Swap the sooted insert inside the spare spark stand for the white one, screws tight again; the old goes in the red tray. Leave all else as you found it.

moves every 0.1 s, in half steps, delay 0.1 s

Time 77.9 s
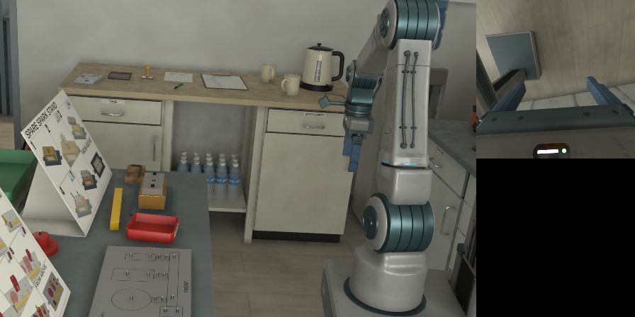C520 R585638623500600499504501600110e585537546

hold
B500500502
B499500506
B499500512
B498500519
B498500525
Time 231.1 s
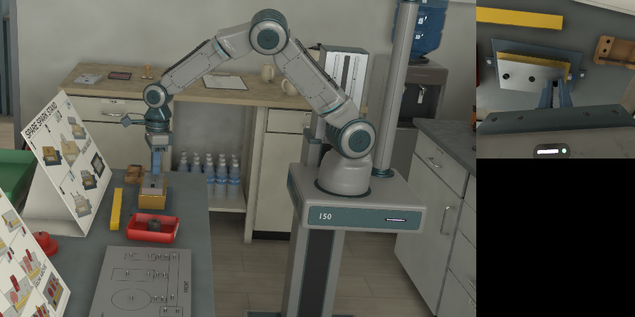C520 R456670662500600500491500600009e525561643

R498500500500628500500
R498500500500628502500
R498500500500628502500
R500500502500626502500
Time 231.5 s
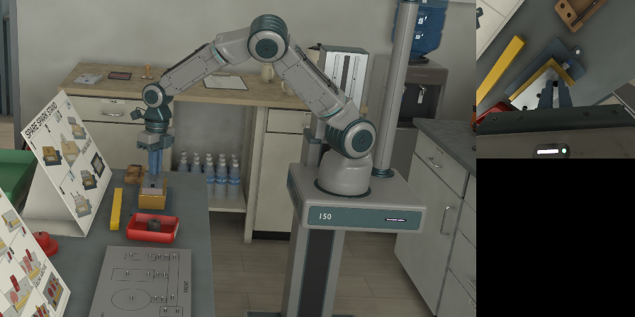C520 R455670661501600500564499576009e524564637

R500500502500626502500
R500500502500628502500
R500500502500628500500
R500500502500628500500e495534453
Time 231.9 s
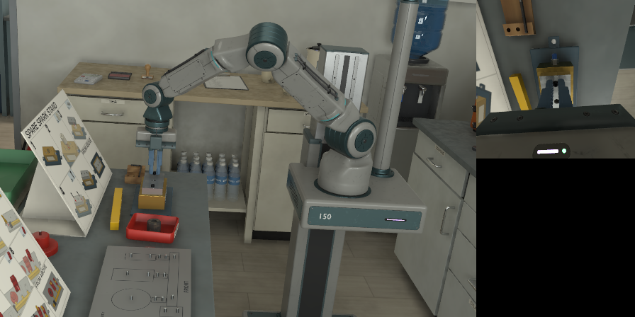C520 R455670661500600500600500498009e524568629

R500500502500628500500
R502500500500628500500
R502502500500628500500
R502502500500620500500
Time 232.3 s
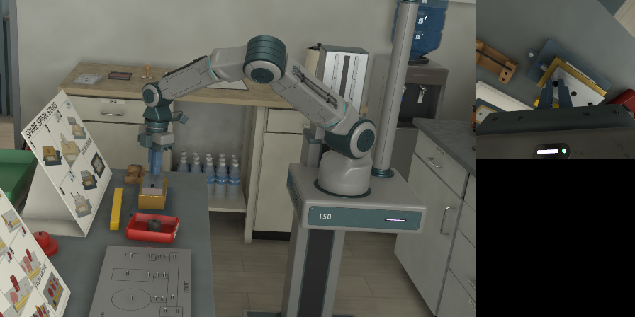C520 R455670661500600500551500414009e523576618

R502502500500578500500
R502502500500532500500
hold
hold
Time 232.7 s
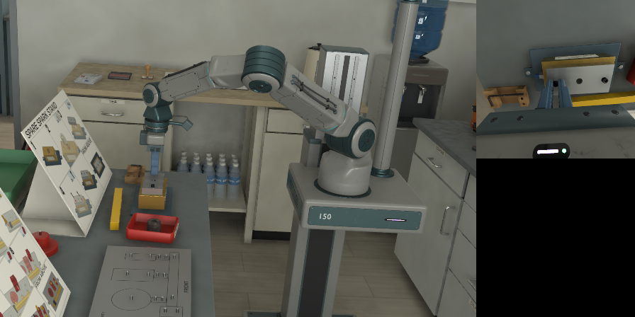C520 R455670661499600500508500400009e522579616

R502502500500450498510
R502502500500400498507
R502502500500372500500
R500498500500370500500e506468533
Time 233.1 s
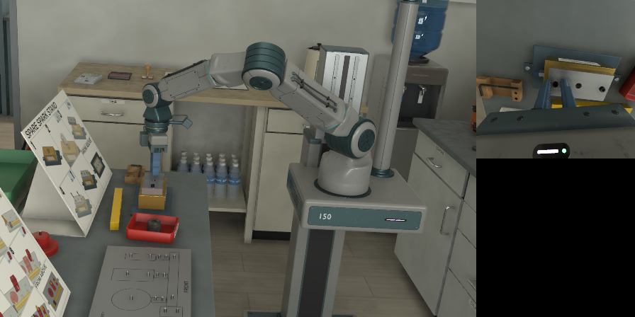C520 R455671662500600500549500413016e523575620

R500498500500372500500
R500498500500372500500
R500498500500372500500
R500498500500372500500
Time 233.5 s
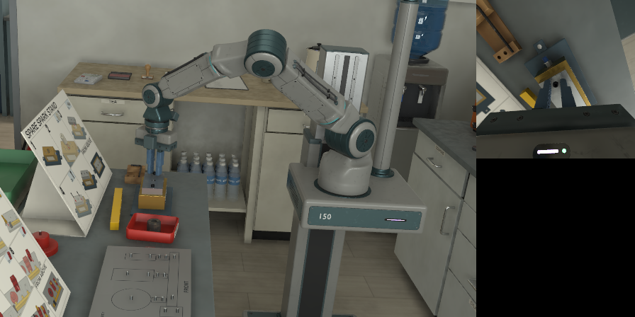C520 R455671661500600500596500473016e523570626

R500500500500372500500
R500500500502372500500
R500500500502372500500
R500500498500372500500
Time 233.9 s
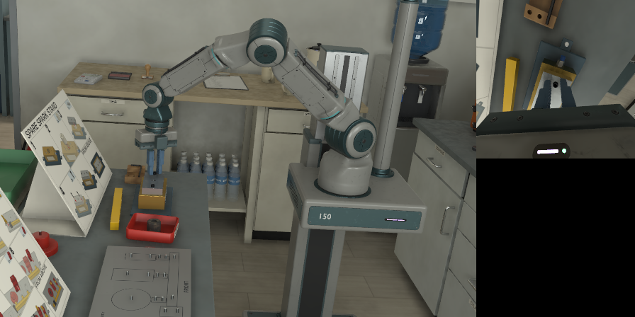C520 R455671661500600500574500567016e524564636

R500498500500372500500
R500498500500372500500
R500498500502374500500
R500500502502374500500
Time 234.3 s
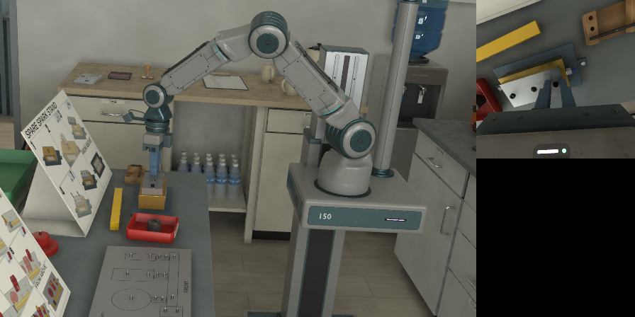C520 R455670661500600500504500600016e525561643

R502500500500372500500
R500500500500372498500
R500500500502372500500
R500500500502372500500
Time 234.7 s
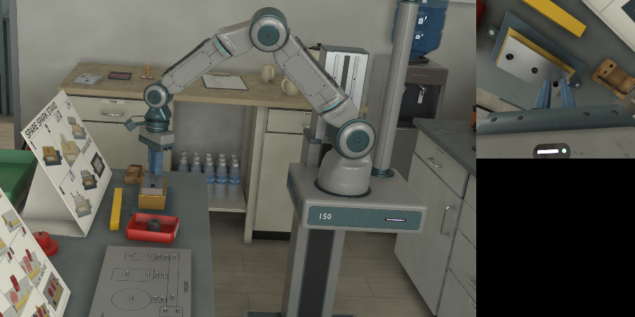C520 R455671662500600500418500557016e525559654

R502498500500372500500
R500500500500372500500
R500500500500372500500
R500500500502382500500
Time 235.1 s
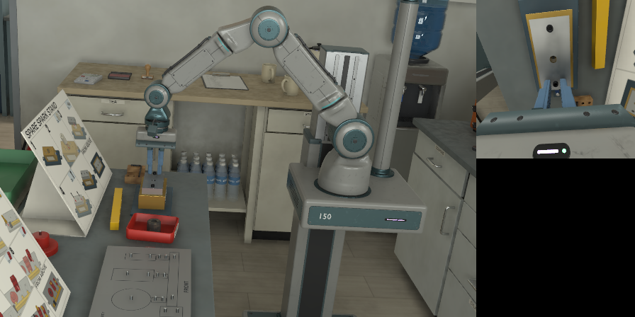C520 R455671662500600500404500471016e525559662

R500500500500422500500
R500500500500468500500
hold
hold
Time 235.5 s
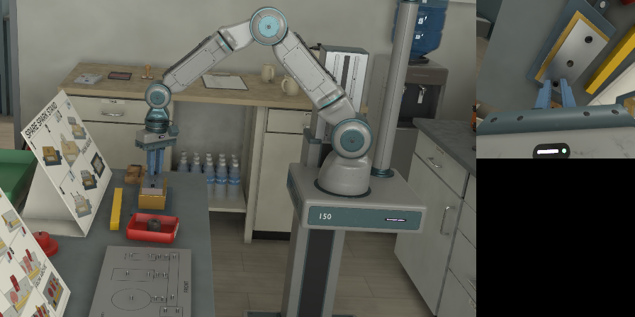C520 R455671662500600500427500432016e525559665

hold
R500500500500550500484
R500500498500600500500
R500500498500626500500
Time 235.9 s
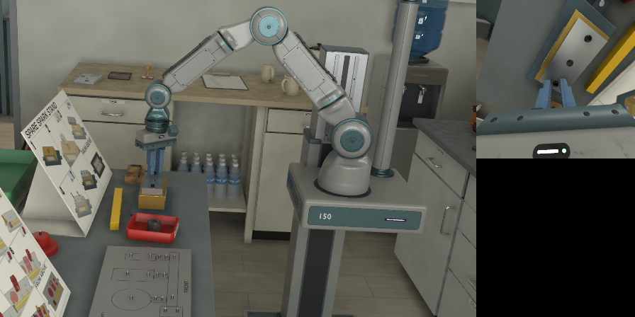C520 R455671662500600500420500440016e525559664

R500500498498628500500
R500500498498628500500
R500500498500628500500
R499500498500628500500
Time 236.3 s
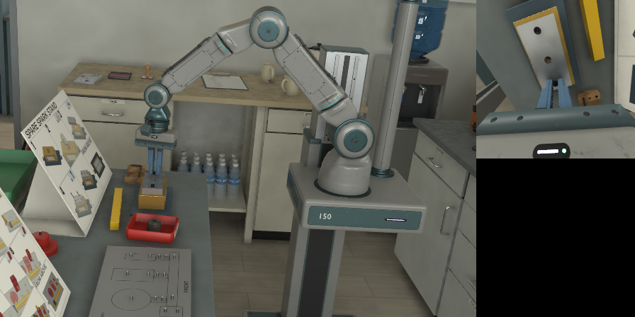C520 R455671662500600500403500525009e525559656

R498500500500628500500
R498500500500628502500
R498500500500628502500
R498500500500628502500
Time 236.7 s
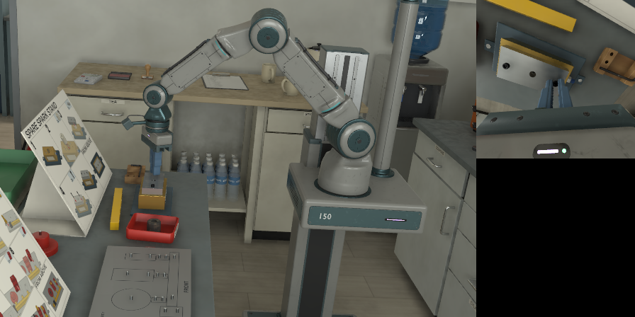C520 R456671662500600500469500595009e525561645

R498500500500628500500
R498500500500628500500
R498500500500628502500
R498500501500628502500
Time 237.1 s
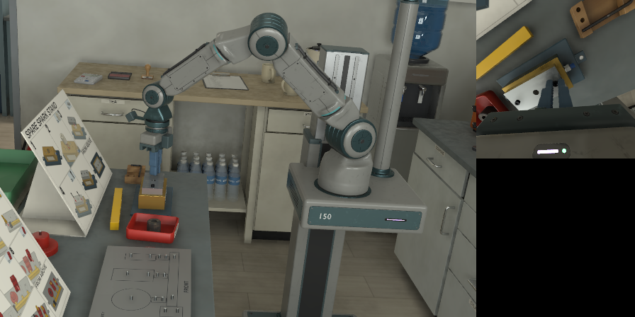C520 R456671661501600500546499589009e525563639

R498500501500628502500e496524451
R498500501500628500500
R500500502500628500500
R500500502500628500500
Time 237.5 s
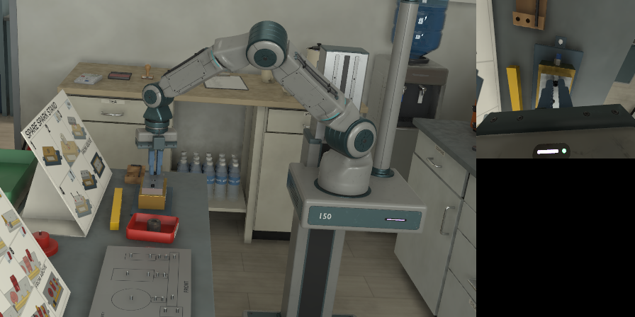C520 R455671661500600500598500520009e524568630

R500500502500628500500
R500500502500628500500
R501500502500628500500
R501500502502628500500
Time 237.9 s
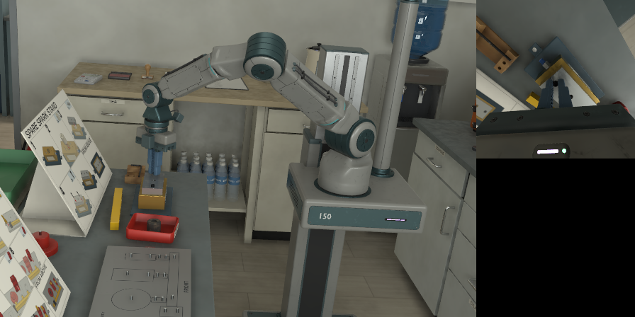C520 R455670661500600499577499436009e523573622

R502502500502618500500
R502500500502578500500
R502500500500532500500
hold
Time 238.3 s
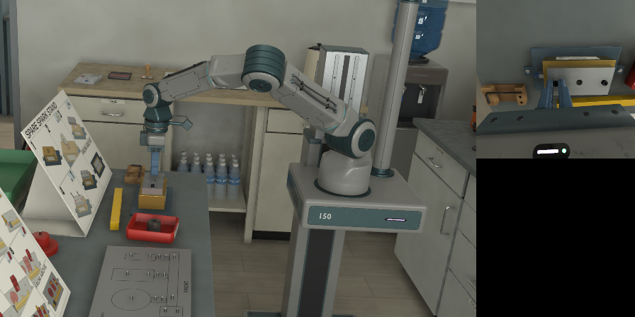C520 R455670661499600500510500401009e522579616

hold
R502500500500452498510
R502500500500404498507e503480521
R502500500500376500500
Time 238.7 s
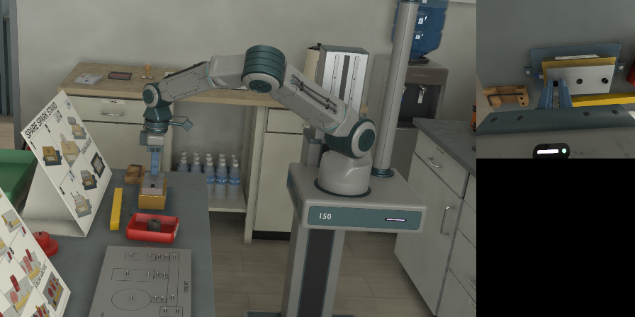C520 R455671661500600500528500404019e523577618

R500500500500376500500
R500500500500376500500
R500500500500376500500
R500498500500376500500
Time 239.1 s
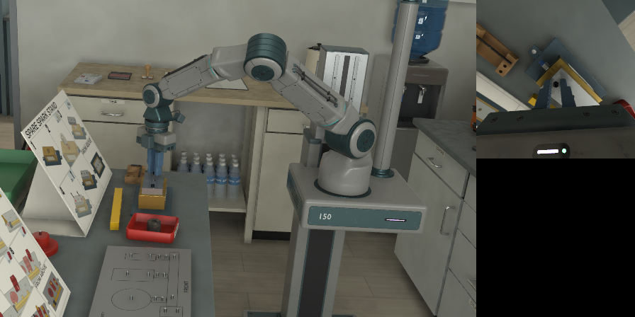C520 R455671662500600500586500449016e523572623

R500498500500376500500
R500498500500376500500
R500500500500376500500
R500500500502376500500
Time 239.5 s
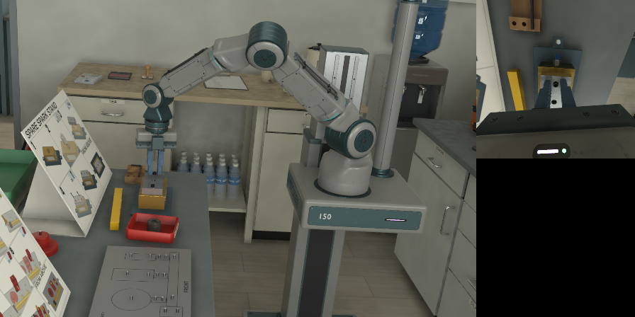C520 R455671662500600500594500533016e524567632

R500500500502376500500
R500498498500376500500
R500498500500376500500
R500500500500378500500
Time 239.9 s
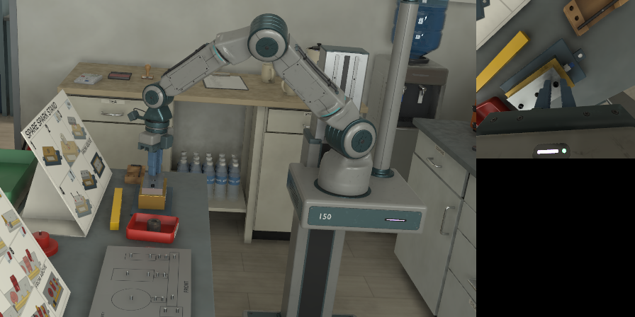C520 R455671661500600500525500597016e525562642

R500500500502378500500
R500500500502376500500
R500498500502376500500
R502500500500376500500
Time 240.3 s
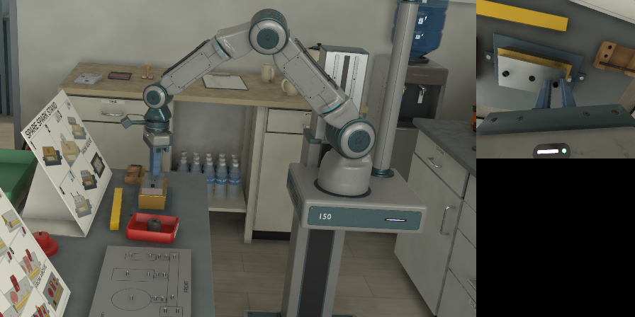C520 R455671661500600500451500587016e525560648

R502500500500376500500
R500500500502376500500
R500500500502378500500
R500500500502378500500
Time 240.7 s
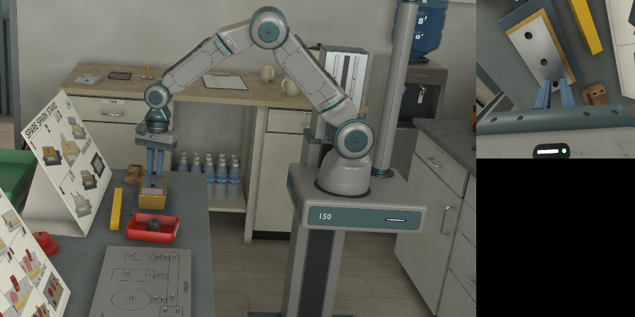C520 R455671661500600500400500508016e525559658

R500498500500376500500
R500498500500376500500
R500500500500384500500
R500502500500424500500
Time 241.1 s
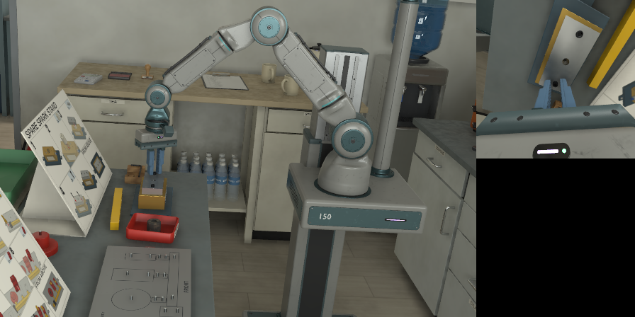C520 R455671661500600500422500438016e526559665

R500500500
hold
hold
hold
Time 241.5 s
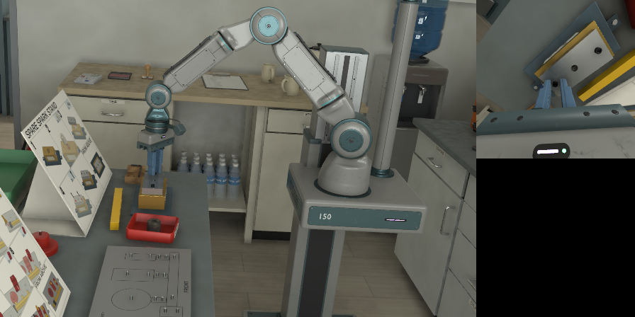C520 R455671662500600500447500415016e525559668

R500500500500550500484
R500500500500600500500
R500500498500626500500
R500500498500628500500
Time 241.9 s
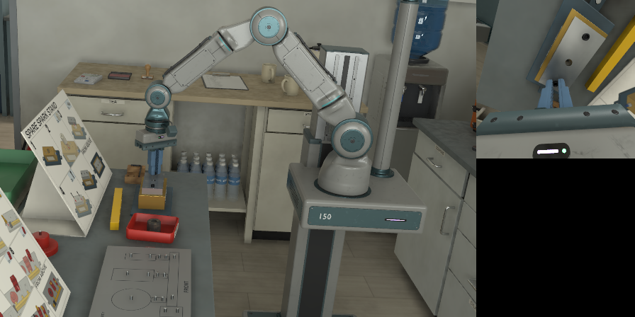C520 R455671662500600500410500456009e525559663

R500500498500628500500
R500500498498628500500
R499500498498626500500
R499500498498628500500
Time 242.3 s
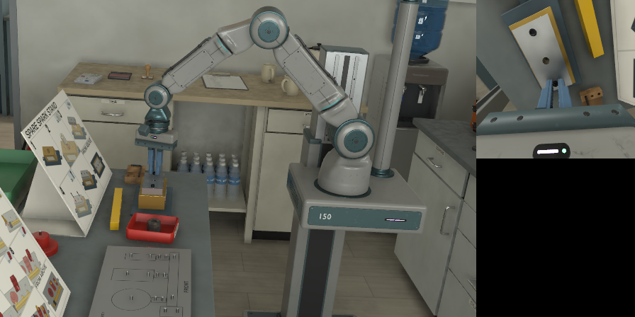C520 R455671662500600500405500532009e525559656

R498500500500628500500
R498500500500628500500
R498500500500628500500
R498500500500628500500e498514452
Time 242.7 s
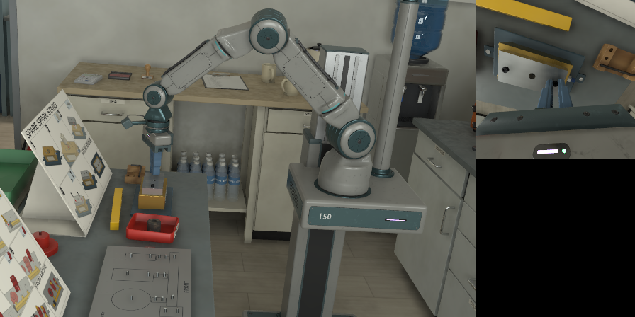C520 R456671662501600500477500597009e525561646

R498500500500628502500
R498500500500628502500
R498500500500628502500
R498500500500628500500
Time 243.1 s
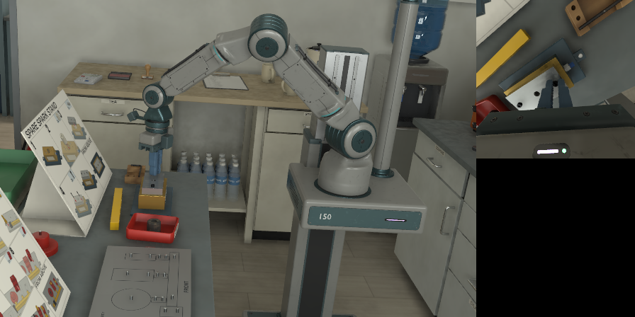C520 R456671661500600500561500579009e525564637

R498500501500628500500
R498500501500628502500
R498500501500626502500
R498500501500626500500
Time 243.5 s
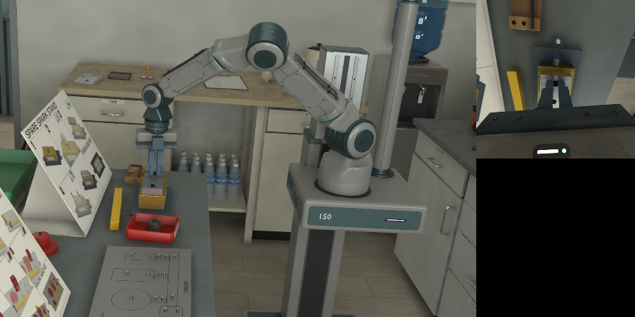C520 R455671661500600500600500502009e524569628

R500500502500628500500
R500500502500628500500
R500500502500628500500e495536455
R500502500500628500500
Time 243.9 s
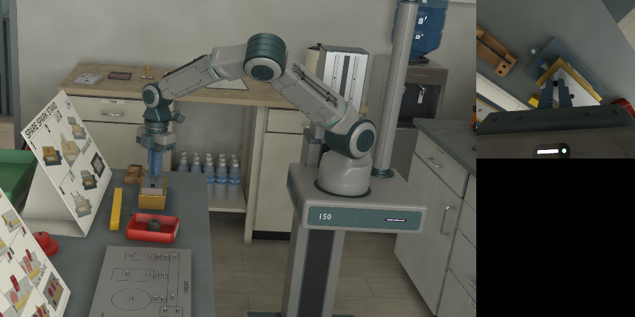C520 R455671661500600499564499423009e523575620

R500502500502628500500
R500502500502620500500
R500500500502578500500
R500500500500532500500
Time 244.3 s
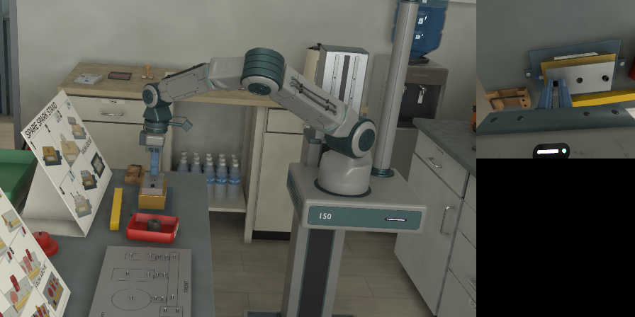C520 R455671661500600500492500400009e522581614

hold
hold
R500500500500450500510
R500500500500400500507
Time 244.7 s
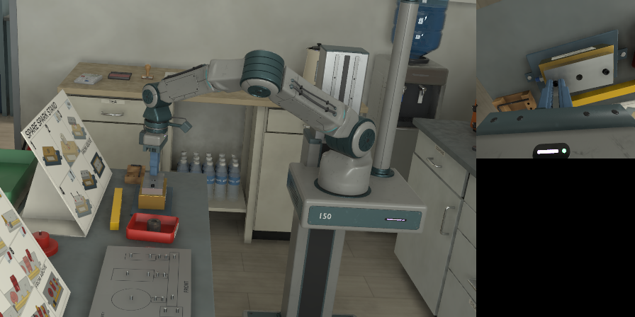C520 R455671661500600500491500400010e522581614

R502500500500374500500
R502500500500374500500
R500500500500372500500e504472532
R500500500500372500500
